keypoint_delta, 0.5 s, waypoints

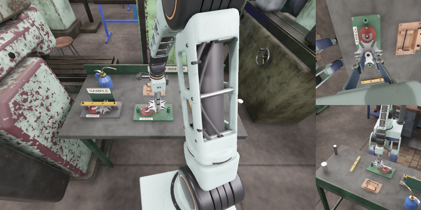R -4 572 477, 0 100 0, -17 0 98, 25. Base. Camera 678, 0 78 62, 100 0 0

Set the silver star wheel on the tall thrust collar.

R500503501499501511503501490
